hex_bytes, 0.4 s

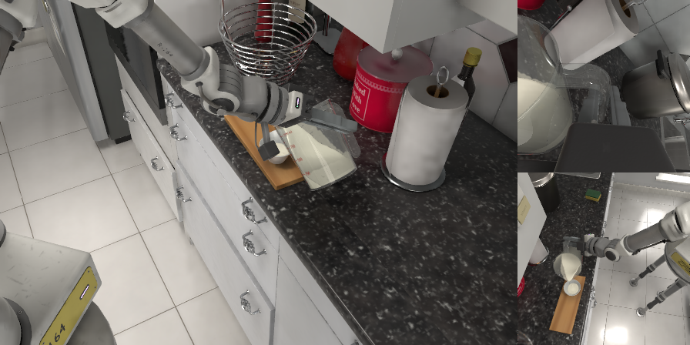R 161 547 666, 89 43 16, 44 -71 -55, 10. Camera 1649, 1 71 71, 100 -1 0

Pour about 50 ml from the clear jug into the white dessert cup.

800800800800800800FF6
